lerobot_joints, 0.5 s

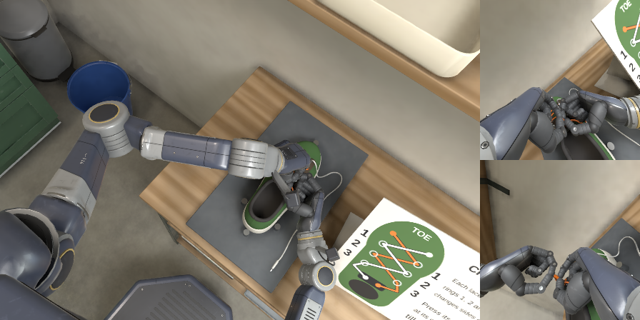R joints 47 14 -61 80 122 -36 -9, 536 -8 149, 9 97 21, 100 -8 -3, 0, tips 17 37 106, 19 52 108, 7 45 63, -10 42 56, -22 42 51. L joints 21 70 -76 93 46 -75 53, 534 -16 158, -3 -14 -99, -96 27 -1, 0, tips 17 -39 105, 20 -50 106, 7 -45 64, -10 -43 57, -21 -41 52. Torso joints 565. Base. Camera 197 -62 1011, 32 18 -93, 62 -78 6
{"right_j1.pos": 46.8, "right_j2.pos": 14.2, "right_j3.pos": -61.3, "right_j4.pos": 79.9, "right_j5.pos": 121.5, "right_j6.pos": -36.3, "right_j7.pos": -8.7, "right_grip.pos": 0, "right_thumb_x.pos": 16.7, "right_thumb_y.pos": 37.5, "right_thumb_z.pos": 105.7, "right_index_x.pos": 19.0, "right_index_y.pos": 52.5, "right_index_z.pos": 107.9, "right_middle_x.pos": 6.6, "right_middle_y.pos": 44.6, "right_middle_z.pos": 62.8, "right_ring_x.pos": -9.9, "right_ring_y.pos": 42.5, "right_ring_z.pos": 56.0, "right_little_x.pos": -21.9, "right_little_y.pos": 42.1, "right_little_z.pos": 51.1, "left_j1.pos": 21.3, "left_j2.pos": 70.4, "left_j3.pos": -75.7, "left_j4.pos": 92.5, "left_j5.pos": 46.1, "left_j6.pos": -74.6, "left_j7.pos": 53.2, "left_grip.pos": 0, "left_thumb_x.pos": 17.3, "left_thumb_y.pos": -39.4, "left_thumb_z.pos": 105.0, "left_index_x.pos": 19.6, "left_index_y.pos": -49.7, "left_index_z.pos": 106.0, "left_middle_x.pos": 6.6, "left_middle_y.pos": -44.8, "left_middle_z.pos": 64.0, "left_ring_x.pos": -9.8, "left_ring_y.pos": -42.6, "left_ring_z.pos": 57.4, "left_little_x.pos": -21.5, "left_little_y.pos": -41.2, "left_little_z.pos": 52.1, "t1.pos": 565.3, "forward.pos": 0.0, "left.pos": 0.0, "turn_left.pos": 0.0}

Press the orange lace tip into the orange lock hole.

{"right_j1.pos": 46.8, "right_j2.pos": 14.2, "right_j3.pos": -61.4, "right_j4.pos": 80.2, "right_j5.pos": 121.5, "right_j6.pos": -36.0, "right_j7.pos": -8.5, "right_grip.pos": 0, "right_thumb_x.pos": 17.8, "right_thumb_y.pos": 41.0, "right_thumb_z.pos": 104.1, "right_index_x.pos": 19.7, "right_index_y.pos": 47.8, "right_index_z.pos": 105.2, "right_middle_x.pos": 6.6, "right_middle_y.pos": 44.6, "right_middle_z.pos": 62.7, "right_ring_x.pos": -10.0, "right_ring_y.pos": 42.6, "right_ring_z.pos": 55.7, "right_little_x.pos": -21.7, "right_little_y.pos": 42.1, "right_little_z.pos": 51.2, "left_j1.pos": 21.5, "left_j2.pos": 70.1, "left_j3.pos": -76.0, "left_j4.pos": 92.5, "left_j5.pos": 46.2, "left_j6.pos": -74.7, "left_j7.pos": 53.1, "left_grip.pos": 0, "left_thumb_x.pos": 18.3, "left_thumb_y.pos": -44.4, "left_thumb_z.pos": 103.7, "left_index_x.pos": 20.5, "left_index_y.pos": -45.7, "left_index_z.pos": 104.5, "left_middle_x.pos": 6.6, "left_middle_y.pos": -43.8, "left_middle_z.pos": 65.2, "left_ring_x.pos": -9.8, "left_ring_y.pos": -41.7, "left_ring_z.pos": 58.6, "left_little_x.pos": -21.0, "left_little_y.pos": -41.0, "left_little_z.pos": 52.4, "t1.pos": 565.0, "forward.pos": 0.0, "left.pos": -0.1, "turn_left.pos": 0.0}
